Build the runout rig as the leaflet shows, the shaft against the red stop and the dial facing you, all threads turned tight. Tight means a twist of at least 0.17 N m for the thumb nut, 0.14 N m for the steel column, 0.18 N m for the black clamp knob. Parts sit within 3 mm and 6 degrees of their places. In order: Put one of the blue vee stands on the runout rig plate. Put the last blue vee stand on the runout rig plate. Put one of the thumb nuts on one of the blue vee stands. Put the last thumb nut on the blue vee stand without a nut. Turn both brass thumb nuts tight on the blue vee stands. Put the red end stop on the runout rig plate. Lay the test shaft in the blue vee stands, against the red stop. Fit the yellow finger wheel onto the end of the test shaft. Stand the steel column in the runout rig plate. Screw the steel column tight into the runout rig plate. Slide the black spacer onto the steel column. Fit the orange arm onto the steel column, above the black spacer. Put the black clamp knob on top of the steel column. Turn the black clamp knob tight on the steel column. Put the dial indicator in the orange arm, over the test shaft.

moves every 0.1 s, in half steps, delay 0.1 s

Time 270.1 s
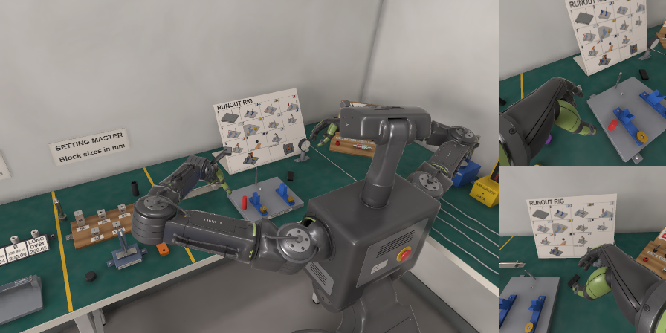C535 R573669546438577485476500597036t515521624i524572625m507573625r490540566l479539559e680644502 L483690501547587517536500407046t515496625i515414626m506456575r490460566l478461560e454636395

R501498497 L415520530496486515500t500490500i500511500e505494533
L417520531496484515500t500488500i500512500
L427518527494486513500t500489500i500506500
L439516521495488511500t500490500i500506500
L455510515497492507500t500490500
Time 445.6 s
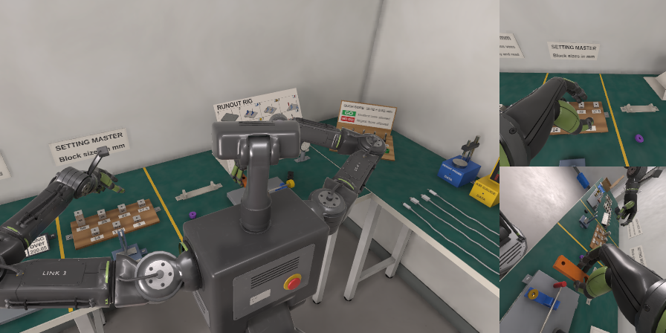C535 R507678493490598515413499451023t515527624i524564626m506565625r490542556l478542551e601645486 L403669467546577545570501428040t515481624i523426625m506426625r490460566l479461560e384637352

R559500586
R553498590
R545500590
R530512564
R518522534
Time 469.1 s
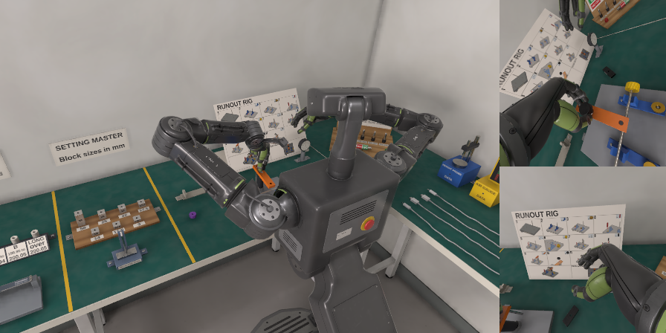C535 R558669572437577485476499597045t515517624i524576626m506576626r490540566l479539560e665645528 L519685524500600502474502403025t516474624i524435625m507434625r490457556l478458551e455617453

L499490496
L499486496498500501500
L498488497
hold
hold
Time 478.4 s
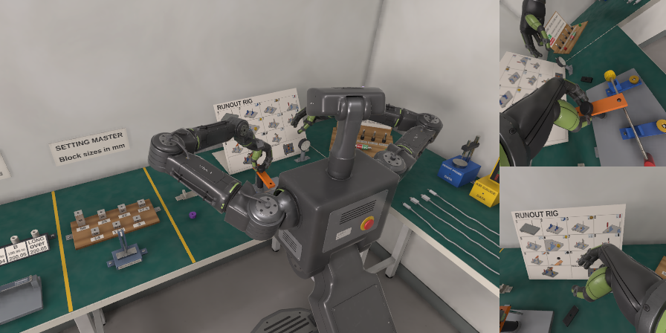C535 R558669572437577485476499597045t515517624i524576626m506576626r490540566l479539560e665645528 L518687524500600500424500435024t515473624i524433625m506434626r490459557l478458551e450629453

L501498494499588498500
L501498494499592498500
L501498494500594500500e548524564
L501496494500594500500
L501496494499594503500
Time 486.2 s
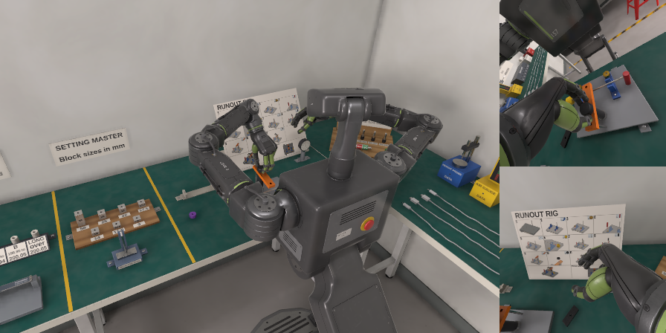C535 R558669572437577485476499597045t515517624i524576626m506576626r490540566l479539560e665646528 L519687524500600500430500571028t515476625i524432625m506433625r490457556l478459551e470643479

L498500497500408500500t500504500r500502506
L498500497500408500500t500501500r500501504l501502506e442486438
L501500497500408500500r500503504
L501498497503410501500r500502504l500500503e459466438
L499498496503412501500t499499500i499500500l500500502
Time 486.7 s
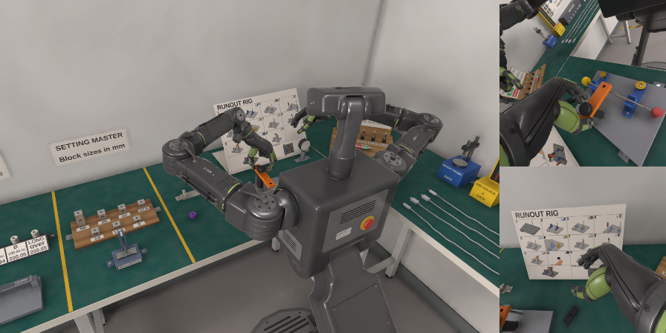C535 R558669572437577485476499597045t515517624i524576626m506576626r490540566l479539560e665645528 L518687524500600499400500493039t516480624i524427625m506427625r490459561l479461557e454640464

L499498496500416500500l500500502e486438454
L501498497499420498500r500500502e507418467
L501498497502426499500
L499498496502432499500r500499501e533416485
L499498496500436500500r500499501
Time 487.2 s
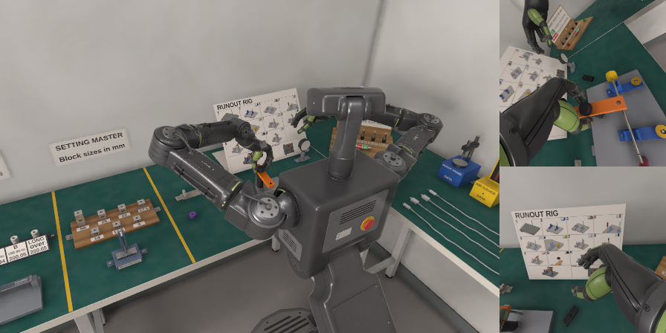C535 R558669572437577485476499597045t515517624i524576626m506576626r490540566l479539560e665645528 L518687524500600500429500430038t515480624i523426625m506426625r490461565l478461559e452622452

L499500498498436501500e536448507
L499500498500434500500e517490518
L499498498502430499500e508516526
L497496499502422499500
L499498498500414500500
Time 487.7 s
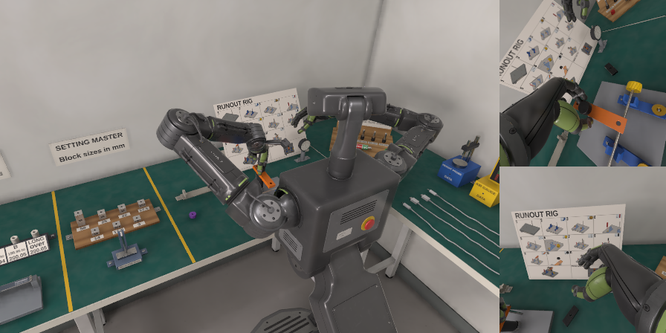C535 R558669572437577485476499597045t515517624i524576626m506576626r490540566l479539560e665645528 L518688524500600500483500402038t515479624i523426625m506427625r490460566l478461559e459612455

L502496499500410500500
L502498499500412500500
L499498498501442502500e552484535
hold
hold
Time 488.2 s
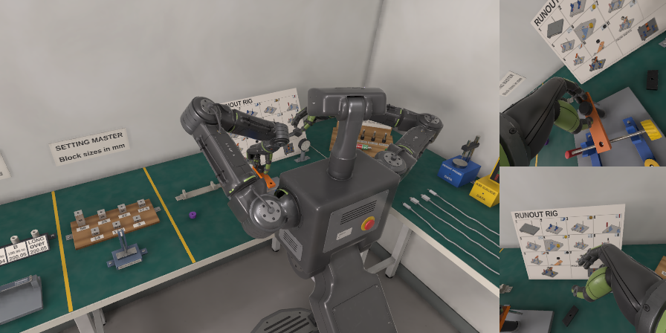C535 R558669572437577485476499597045t515517624i524576626m506576626r490540566l479539560e665645528 L519687524500600501559501419038t515479624i523426625m506427625r490460566l478461559e474608466

hold
Lt500495500i500505500m500505500
hold
Lt500495500i500505500m500505500
L501498497t500495500i500505500m500505500
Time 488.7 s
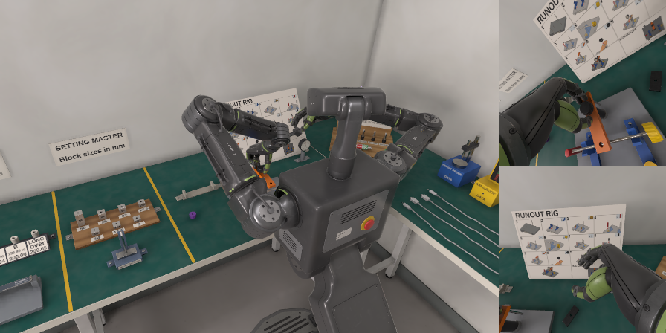C535 R558669572437577485476499597045t515517624i524576626m506576626r490540566l479539560e665645528 L518688524500600501560501420031t515476624i523430625m506430625r490460566l478461559e474607466

Lt500498500i500502500m500502500
Lt501496499i500502499m500501499r500500499
Lt501492498i500504499m500502499r500500497l501500498
Lt501489497i499505498m500504498
L499498498500504500500i499506499r500500497l501500497
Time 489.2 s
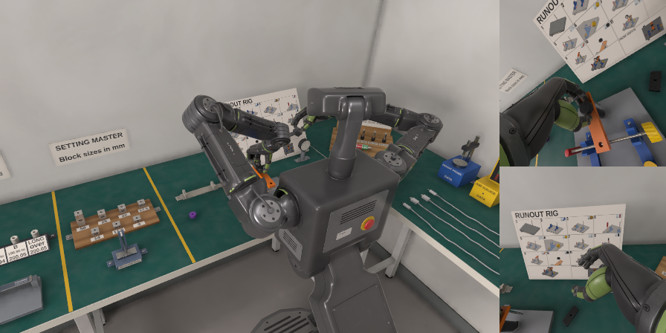C535 R558669572437577485476499597045t515517624i524576626m506576626r490540566l479539560e665645528 L518688524500600501560501420026t515473624i524432625m506433625r490460564l479461558e474607466

L499498498499534498500t501489497i499507498m500505498r500500497
L501498497499570498500m500505499l501500498
L499498496500588500500t501490498i500506499r500500497l500500498e432524452
L499498496502592499500m500504499l500500498
L502498496502586499500t501490498i499507499m500505499r500500497l500500498
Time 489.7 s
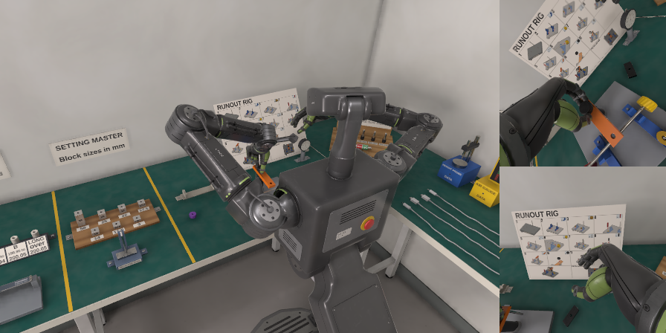C535 R558669572437577485476499597045t515517624i524576626m506576626r490540566l479539560e664645528 L518688524500600500511500401025t515472624i524432625m506434625r490460560l479460555e464611459

L502498496500576500500t500488497i499508498m500506498l500499498
L502498496499570498500t501486496i499509498m500507498r500499498l500499498
L502496496499568498500l500499498
L502496496502568499500
L502496496502570499500r499499499l500499499
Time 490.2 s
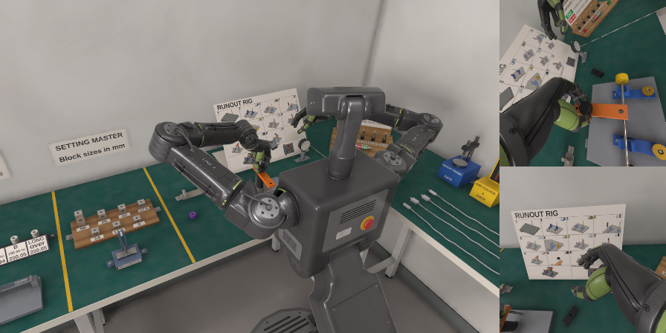C535 R558669572437577485476499597045t515517624i524576626m506576626r490540566l479539560e665645528 L518688524500600500450500413024t514472624i524433625m506433625r490460558l479459552e453620452

L502496496500574500500
L502496496500578500500
L502496496500586500500t503485496r500498499
L501496494500592500500
L501496494500594500500e541534562
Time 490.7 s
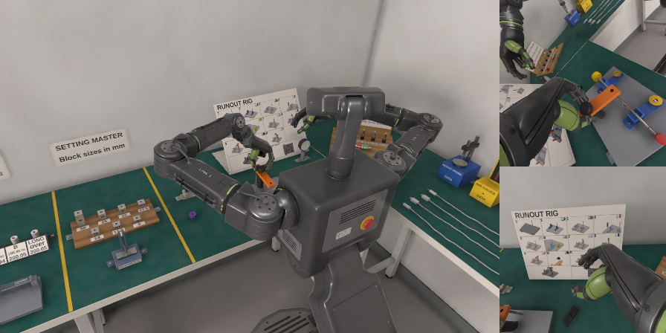C535 R558669572437577485476499597045t515517624i524576626m506576626r490540566l479539560e665645528 L518688524500600500403500476024t515473624i524433625m506434625r490458556l478458551e451638459

L501496494500594500500
L501496494500594500500e560510566
L501496494498592501500
L501496494499592503500
L501494494499586503500
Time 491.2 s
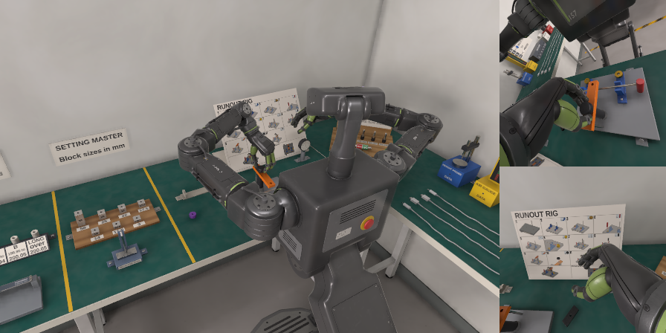C535 R558669572437577485476499597045t515517624i524576626m506576626r490540566l479539560e665645528 L519688524501600500420501559024t516473624i524434625m506435625r490457556l478458551e465644475

L500494493499552503500e543492529
hold
hold
hold
L497496495501494502500t500489498i499504499m500503499
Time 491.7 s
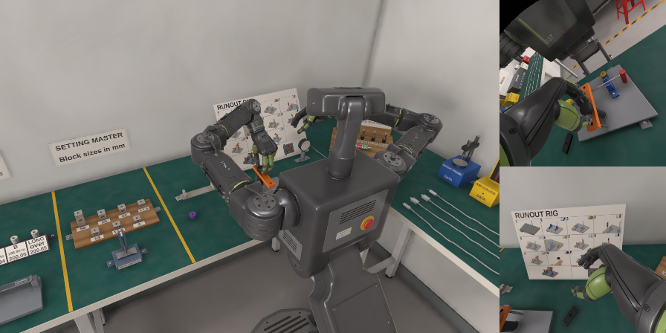C535 R558669572437577485476499597045t515517624i524576626m506576626r490540566l479539560e665645528 L519688524501600500442501581024t516474624i524434625m506435625r490457556l478458551e473644482

L497496495501484502500t500497500i500501500m500501500
L498496494499454503500t500501500i500499500m500499500
L497496495499424503500t501503500i500496500m500497500e447498461
L497498495501410502500t502504500i500494500m500493500
L497498495501408502500t501505499i500494500m500493500r500500503l500501504e437492441
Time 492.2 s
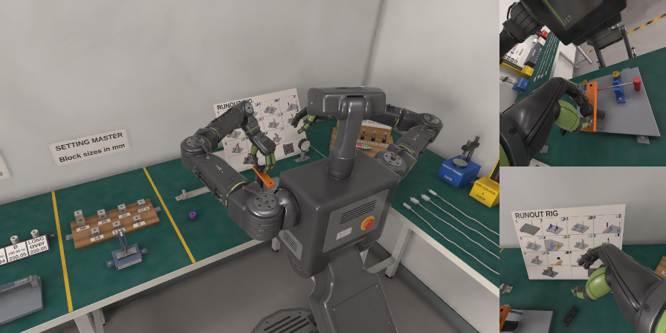C535 R558669572437577485476499597045t515517624i524576626m506576626r490540566l479539560e665645528 L519687524500600500419500558029t515477625i524433625m506434625r490457556l478458551e466645477

L498500497500408500500t500503500r500501504l500501503e445482438
L499500498500408500500t499501500r500502507l501502506
L499500496500408500500m500499500
L498496497500410500500r500500503l500500503e471452445
L498498497500416500500t500499500r500500502l500500502
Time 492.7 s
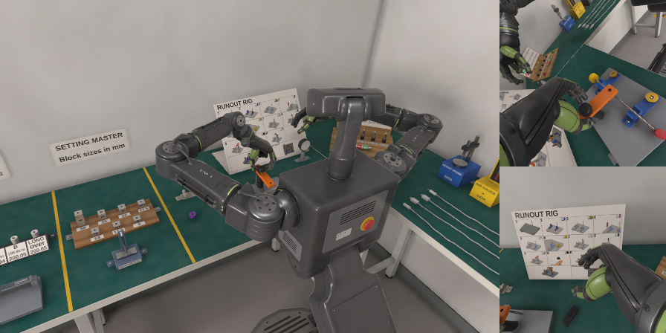C535 R558669572437577485476499597045t515517624i524576626m506576626r490540566l479539560e665646528 L519688524500600500403500475039t515481625i524427625m506427625r490459563l479461557e452640460

L501498497502422499500r500500502l500500502e504422466
L501500497502426499500r500501503
L499498496500430500500r500501501
L499498496500434500500r500501501
L501498497498434501500
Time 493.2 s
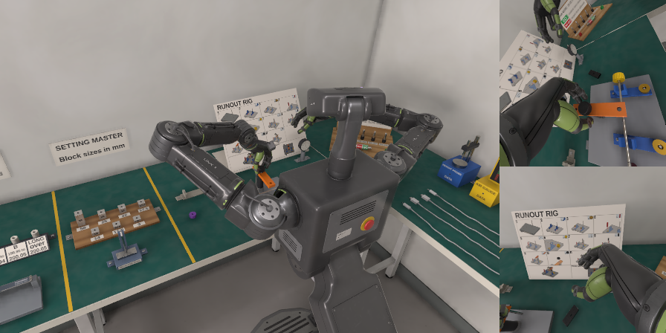C535 R558669572437577485476499597045t515517624i524576626m506576626r490540566l479539560e665646528 L518688523500600500450500413038t515480625i524427625m506427625r490460566l478461559e453619452

L499498498500430500500e520486520
L499498498502426499500
L497498499502418499500
L500498500500412500500
L502498499500410500500
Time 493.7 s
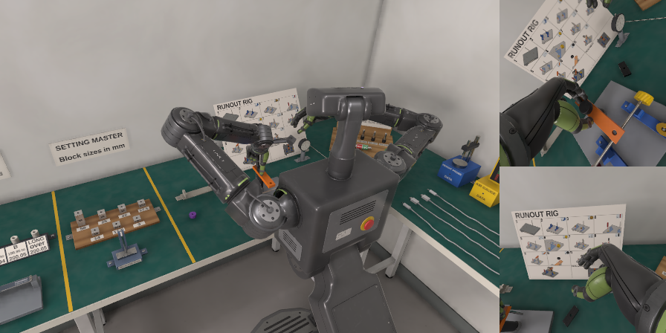C535 R558669572437577485476499597045t515517624i524576626m506576626r490540566l479539560e665645528 L518688524500600500518500402038t515480625i524427625m506427625r490460566l478461559e462612457

L501498497499420503500
L498496497499454503500
L498498497500486500500
hold
hold
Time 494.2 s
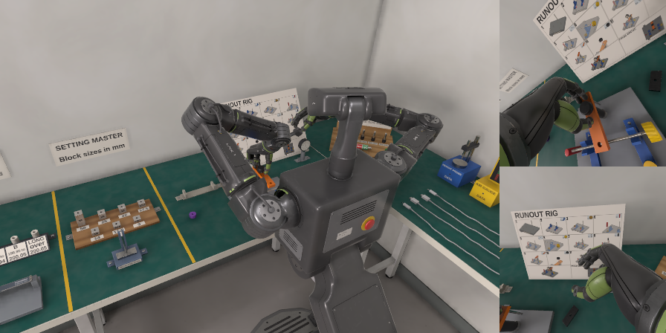C535 R558669572437577485476499597045t515517624i524576626m506576626r490540566l479539560e664645528 L518688524500600500560500420038t515480625i524427625m506427625r490460566l478461559e473609467

L501498497t500494500i500505500m500505500
hold
Lt500494500i500505500m500505500
Lt500495500m500505500
Lt500497499i499502499m500501499
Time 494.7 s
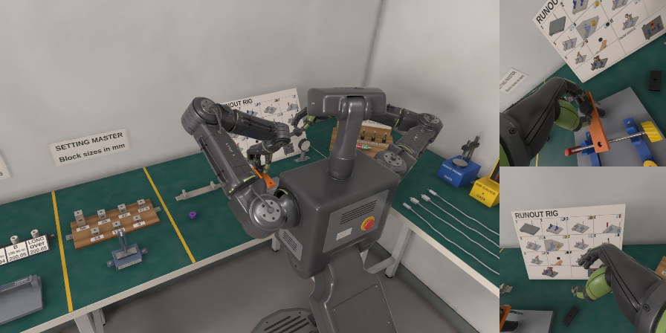C535 R558669572437577485476499597045t515517624i524576626m506576626r490540566l479539560e665645528 L518688524500600500560500420029t515474625i524431626m506431625r490460566l478461559e473609467

Lt500493498i499504499m500502499r500499498l501500498
Lt500489497i499506499m500504498r500500497
Li499506499l501500497
L499498498500510500500i499507499m500505499r500500497
L499498498500546500500t501490497r500500497l501500498e466504474
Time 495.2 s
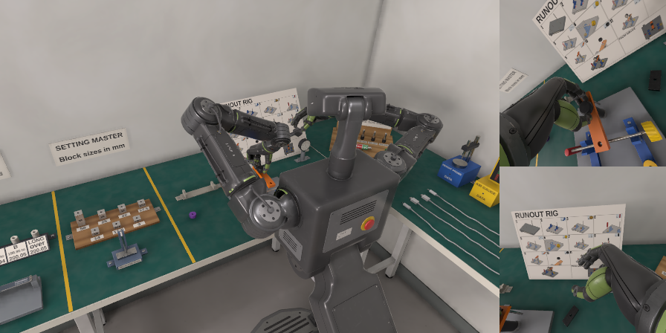C535 R558669572437577485476499597045t515517624i524576626m506576626r490540566l479539560e665645528 L518688524500600500559500419025t515472624i524431626m506433625r490460563l479461557e473609467

L499498496499578498500t501489497r500500497l500500498
L499496496501590497500i499507498r500500497l500500498
L501498497501590497500t501489497m500506498l500500498e439530452
L502498496502582499500t500487497i499509498r500499497l500499498
L504496495502576499500t501486496m500507497l500499498e471516471
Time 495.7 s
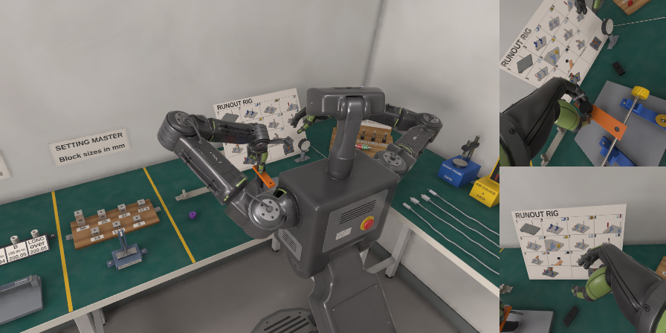C535 R558669572437577485476499597045t515517624i524576626m506576626r490540566l479539560e665645528 L518688524500600500490500400025t516472624i524432625m506433625r490460559l479460554e459614456

L504496495499570498500i499509498l500499498
L502496496499566498500r499499498
L502496496501564497500l500499499e479546502
L504496495501568497500
L504496495500574500500r500498499l500499499
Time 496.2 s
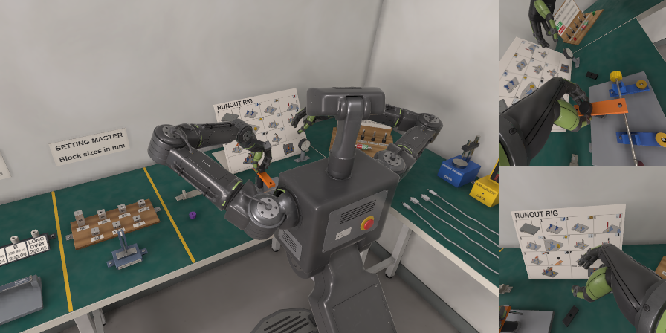C535 R558669572437577485476499597045t515517624i524576626m506576626r490540566l479539560e665645528 L518688524500600500437500422024t514472624i524432626m506433625r490459557l478459552e452622452

L502496496500580500500
L504496495499586498500e515558548
L504494495499592498500
L504494495500594500500
L504494495500594500500e554520567
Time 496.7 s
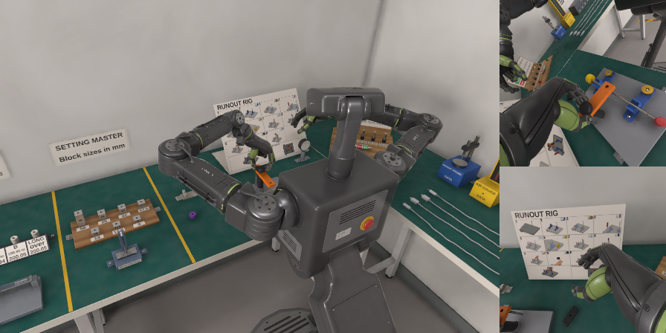C535 R558669572437577485476499597045t515517624i524576626m506576626r490540566l479539560e665646528 L518688524500600500400500497025t514473624i524433625m506434625r490457556l478458551e453639462

L503494493498594501500
L501494494498594501500
L501494494498594501500t503484496m500505498e573500559
L501494494498578501500
L501494494498542501500
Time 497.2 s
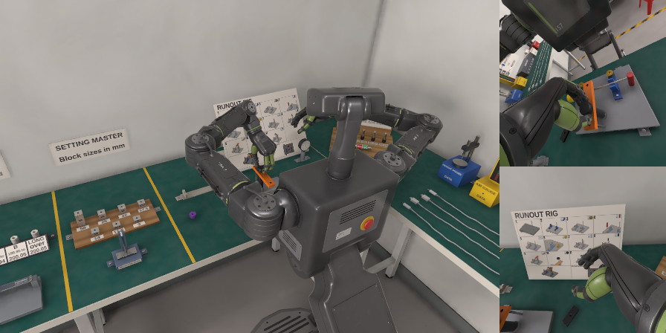C535 R558669572437577485476499597045t515517624i524576626m506576626r490540566l479539560e665646528 L519688524500600500433500574025t515473624i524433625m506434625r490457556l478458551e469643479

L500494493500514500500
L498494494
hold
hold
L498494494499494503500t500490498i499504499m500503499
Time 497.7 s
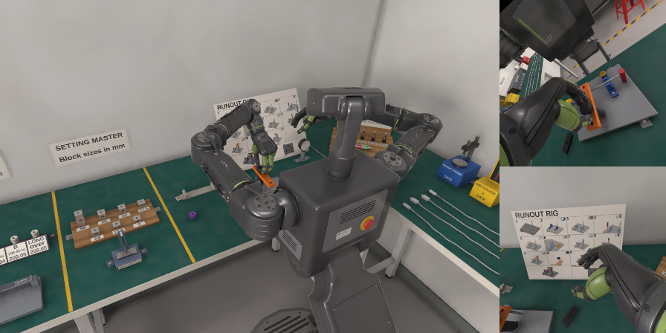C535 R558669572437577485476499597045t515517624i524576626m506576626r490540566l479539560e665645528 L519688524501600500443501582025t516473624i524433625m506434624r490457556l478458551e473643482

L498496494499482503500t500498500i500501500m500501500
L498496494499454503500t500502500i500498500m500498500
L498496494501424502500t501503500i500496500m500496500e446494459
L497498495500410500500t501505500i500493500m500493500r500501501l500501501
L498498497500408500500t501504500i500495500r500501502
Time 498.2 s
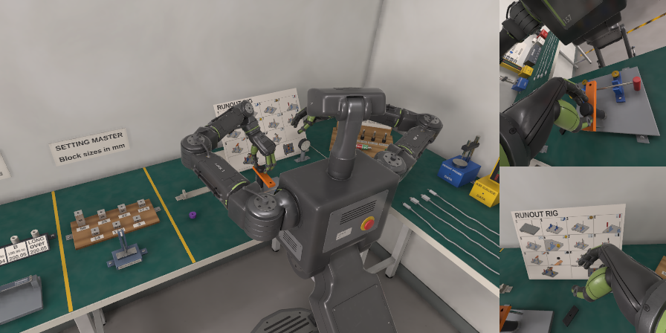C535 R558669572437577485476499597045t515517624i524576626m506576626r490540566l479539560e665646528 L519688524500600500414500551031t515477625i524431625m506432625r490457556l478458551e466643476

L501498497500408500500r500502506l501502505e445480438
L501498497500408500500t500501500r500501504l501501504
L501498497500410500500r500503505l501501506
L499498496502412499500r500502503e473454446
L499498496502416499500r500501503l500501504
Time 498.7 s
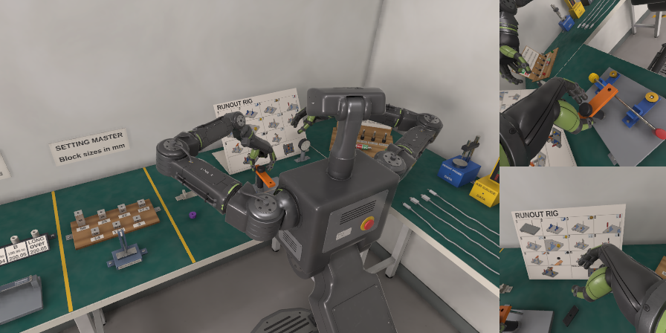C535 R558669572437577485476499597045t515517624i524576626m506576626r490540566l479539560e665645528 L519688524500600499405500467039t516480625i524427625m506427625r490460562l479460557e452638460

L499498496500420500500r500500502l500500502e509414467
L499498498500428500500l500500501
L499498498500434500500r500499501
L499500496500438500500r500499501e545422496
L499498496500438500500r500499501e538444503
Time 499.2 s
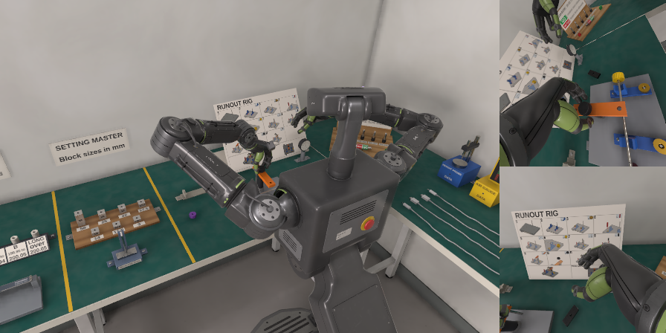C535 R558669572437577485476499597045t515517624i524576626m506576626r490540566l479539560e665645528 L518688524500600500449500414039t516480625i524427625m506427625r490460565l478461559e455616452

L501498497500436500500e519486514
L500496500500434500500r500500501e507512524
L497498499500424500500
L497498499500414500500
L502498499501410502500
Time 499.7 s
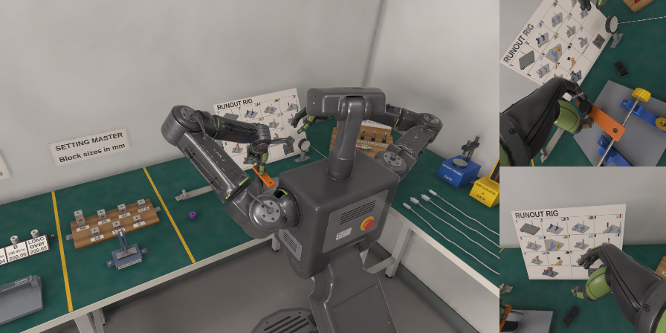C535 R558669572437577485476499597045t515517624i524576626m506576626r490540566l479539560e665645528 L518688524500600499512499401039t516480625i524427625m506427625r490460566l478461559e462610456

L502496499501412502500
L501498497501440502500
L498498497500476500500
hold
hold
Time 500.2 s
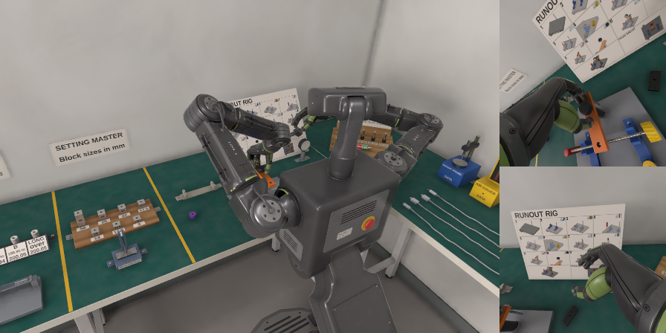C535 R558669572437577485476499597045t515517624i524576626m506576626r490540566l479539560e664645528 L519688524500600500560500420039t516480625i524427625m506427625r490460566l478461559e475607466

Lt499495500i500504500m500503501
Lt499494500i500505500m500504501
Lt500494500i500505500m500504500
Lt500494500i500505500m500506500
Lt500498499i500502499m500502499
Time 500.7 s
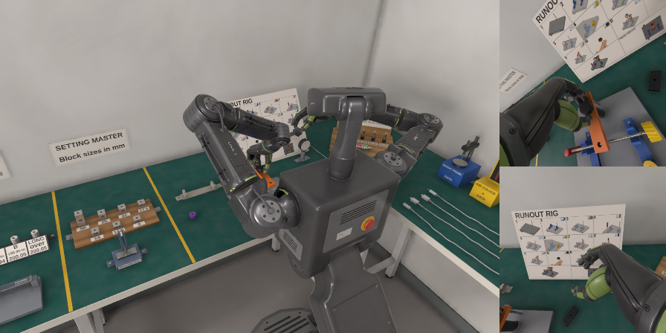C535 R558669572437577485476499597045t515517624i524576626m506576626r490540566l479539560e665645528 L518688524500600500560500420029t515475625i524431626m506431625r490460566l478461559e475607466

Lt501493498i499504499m500503499r500500498l501500499
L499498496500502500500t501489497i499505499m500504498r500500497l501500497
L501498497500532500500i499505499
L501498497500568500500t501489497i499507498m500505498r500500497e444514463
L499498496501588497500r500500497l500500498
L501498497501592497500t501489497l500500498e434528451
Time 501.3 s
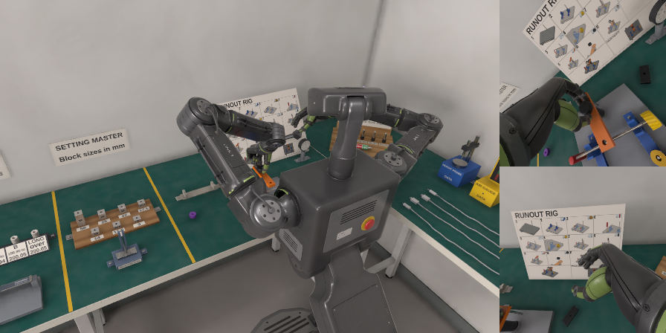C535 R558669572437577485476499597045t515517624i524576626m506576626r490540566l479539560e665645528 L518688524500600500538500408025t515473624i524432625m506433625r490460563l479461557e469608462

L502498496502584499500t501488497i499508498m500506498r500500497l500499498
L502496496502574499500t501486496i499509498m500507498r500500497l501499498e470514469
L502496496500570500500l500499498
L502496496500566500500r500499498l500499498
L502496496501564497500l500499498e474542498
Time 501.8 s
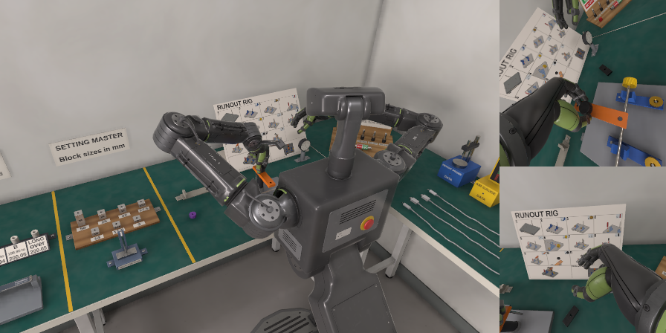C535 R558669572437577485476499597045t515517624i524576626m506576626r490540566l479539560e665645528 L518688524500600500469500405025t515472624i524432625m506433625r491460559l479460554e456614452

L502496496501564497500
L502496496500568500500r499499499l500499499
L502496496500574500500
L502496496500582500500
L502496496500590500500t502485496r500499499e520556552
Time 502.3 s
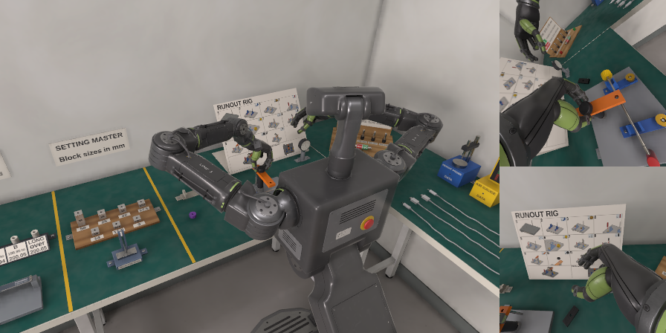C535 R558669572437577485476499597045t515517624i524576626m506576626r490540566l479539560e665645528 L518688524500600500419500441025t514472624i524433625m506433625r490459557l479458551e450631455

L504496495499594498500
L504494495500594500500
L502494496500594500500e558518569
L502494496500594500500
L502494496500594500500e573500562
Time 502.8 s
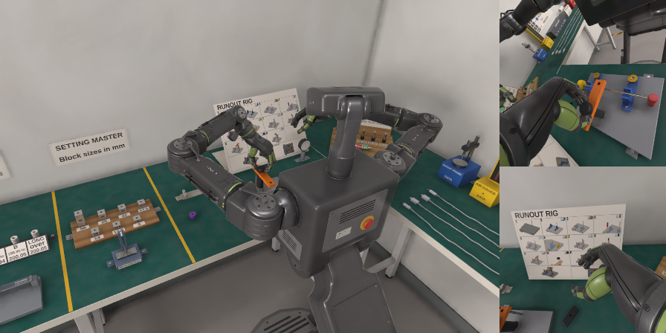C535 R558669572437577485476499597045t515517624i524576626m506576626r490540566l479539560e665645527 L518688524501600500405500530025t514473624i524433625m506434625r490458556l478458551e460642471

L501494494499592503500
L501494494499566503500
hold
hold
L498494494501496502500t501486496i499506498m500504498r500499499
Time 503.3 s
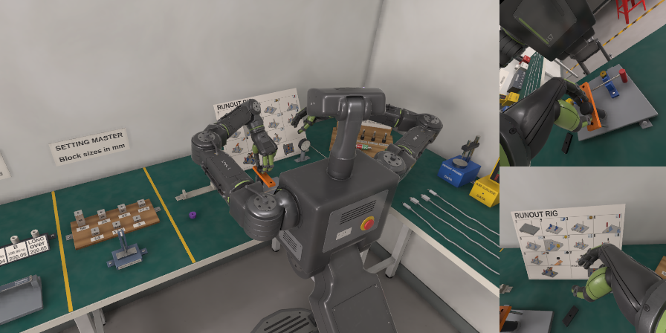C535 R558669572437577485476499597045t515517624i524576626m506576626r490540566l479539560e665646528 L519688524501600500442501581025t516474624i524433625m506435625r490458556l478458551e473643482

L499496496499484503500t500493499i500503500m500502500
L499496496499454503500t500501500i500499500m500499500r500501500e470498479
L498496494501424502500t501503500i500497500m500498500r500501500
L497498495501410502500t501504500i500495500m500495500e437494448
L497500495498408501500t501504500i500494500m500494500r500500503l500501501
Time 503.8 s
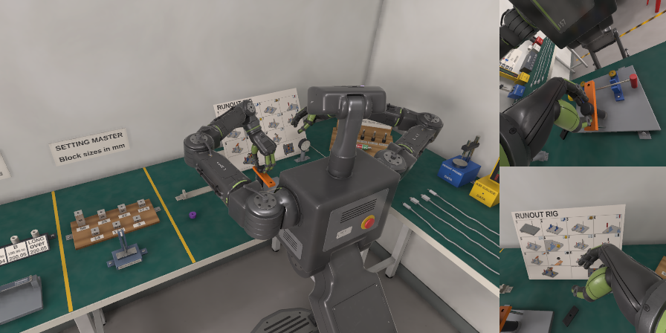C535 R558669572437576485476499597045t515517624i524576626m506576626r490540566l479539560e665645528 L519688524500600500419500559028t514476624i524432625m506434625r490458556l478458551e466643477

L498498497500408500500i500496500m500495500r500501504l501502505e445482438
L499498498501408502500r500501508l500501503
L499498496501408502500r500501506l500502505e462460439
L499498496500410500500m500499500l500501504
L498498497502416499500r500500502e489436454
